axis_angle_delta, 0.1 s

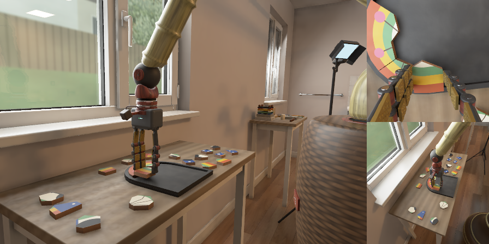R 621 -104 53, 0 0 -100, -94 33 0, 53. Camera 296 576 289, 29 -95 -13, -96 -30 2

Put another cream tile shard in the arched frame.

position: 0.1 0.0 -1.0; rotation: 0.16 -0.97 0.20 0.1; gripper: 4.7
